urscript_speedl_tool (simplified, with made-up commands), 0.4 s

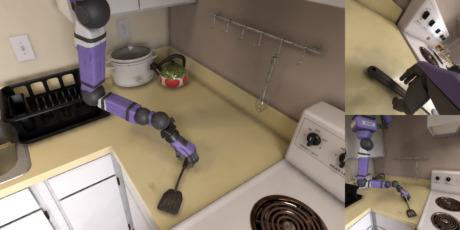R 52 822 740, -1 100 -2, 94 0 -34, 46, tips 15 17 122, 22 78 124, 4 78 123, -12 78 120, -28 80 106. Base. Camera 850, -1 61 79, 100 1 0

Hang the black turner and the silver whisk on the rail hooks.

speedl(in_tool([0.000, 0.001, 0.008, 0.00, 0.00, 0.00]), a=5)
rq_move(130)
set_thumb([0.000, 0.000, 0.000])
set_index([0.000, 0.000, 0.000])
set_middle([0.000, 0.000, 0.000])
set_ring([0.000, 0.000, 0.000])
set_little([0.000, 0.000, 0.000])
set_base([0.000, 0.000, 0.000])
